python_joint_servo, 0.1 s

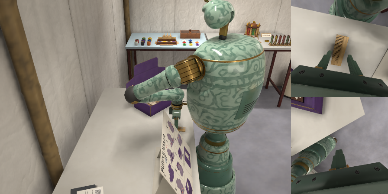R joints 65 60 -80 129 103 -105 72, 336 -238 183, 0 1 -100, 50 -87 -1, 0. L joints 60 33 -113 127 69 -92 -5, 211 117 45, -1 0 -100, -68 73 0, 51. Torso joints 418. Base. Camera -644 1022 982, 68 -53 -51, -63 -78 -3
right.servo_j([1.134, 1.043, -1.399, 2.252, 1.792, -1.834, 1.249])
right.gripper.move(0.000)
left.servo_j([1.044, 0.582, -1.974, 2.209, 1.209, -1.614, -0.084])
left.gripper.move(0.051)
torso.move(0.418)
base.move(0.000, 0.000, 0.000)

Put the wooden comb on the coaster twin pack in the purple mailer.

left.servo_j([0.995, 0.574, -1.983, 2.132, 1.139, -1.552, -0.137])
